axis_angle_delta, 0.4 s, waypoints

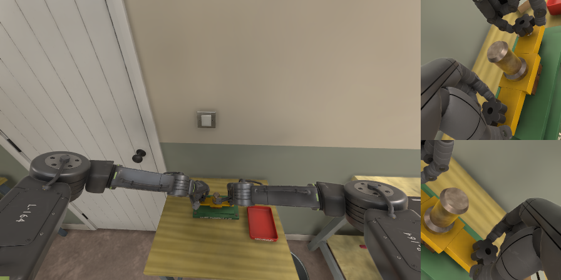R 518 -70 77, -2 1 -100, 100 9 -2, 19, tips 13 17 105, 13 62 106, 5 37 62, -8 33 55, -18 33 49. L 516 54 75, -1 1 -100, -77 64 1, 21, tips 13 -17 104, 13 -64 105, 5 -37 61, -8 -34 54, -18 -33 49. Base. Camera 141 4 672, 81 3 -59, 4 -100 0

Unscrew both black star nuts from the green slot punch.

right position: 0.0 0.0 0.1; rotation: -0.04 -0.09 -1.00 11.1; gripper: 0.0; thumb: 0.0 0.4 0.0; index: 0.0 -1.0 -0.1; middle: 0.0 0.1 0.1; ring: 0.0 0.0 0.1; little: 0.0 0.0 0.1
left position: 0.2 0.0 0.2; rotation: -0.06 -0.04 -1.00 9.8; gripper: 1.3; thumb: 0.0 -0.6 0.0; index: 0.0 0.5 0.0; middle: 0.0 0.0 0.1; ring: 0.0 0.0 0.1; little: 0.0 0.0 0.1
base: 0.0 0.0 0.0
